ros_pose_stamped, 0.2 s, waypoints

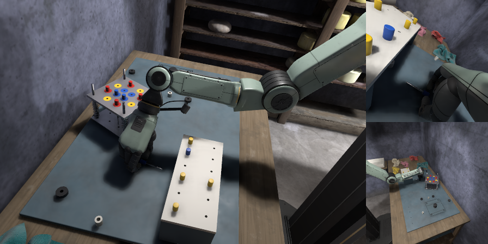R 687 202 893, 0 0 -100, 26 96 0, 11, tips 22 35 129, 24 77 131, 8 52 88, -14 48 79. Base. Camera 547 664 1493, 5 -75 -66, -98 -17 12
pose: {position: {x: 0.6871, y: 0.2017, z: 0.8930}, orientation: {x: -0.134, y: -0.991, z: 0.000, w: 0.002}}
gripper: {position: 0.0105}
thumb: {thumb_x: 0.0221, thumb_y: 0.0351, thumb_z: 0.1290}
index: {index_x: 0.0237, index_y: 0.0769, index_z: 0.1306}
middle: {middle_x: 0.0082, middle_y: 0.0525, middle_z: 0.0882}
ring: {ring_x: -0.0136, ring_y: 0.0484, ring_z: 0.0785}
base: {forward: 0.0000, left: 0.0000, turn_left: 0.000}

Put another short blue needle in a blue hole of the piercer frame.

pose: {position: {x: 0.6872, y: 0.2017, z: 0.8933}, orientation: {x: -0.133, y: -0.991, z: 0.001, w: 0.002}}
gripper: {position: 0.0096}
thumb: {thumb_x: 0.0222, thumb_y: 0.0355, thumb_z: 0.1290}
index: {index_x: 0.0236, index_y: 0.0765, index_z: 0.1306}
middle: {middle_x: 0.0082, middle_y: 0.0525, middle_z: 0.0889}
ring: {ring_x: -0.0138, ring_y: 0.0484, ring_z: 0.0789}
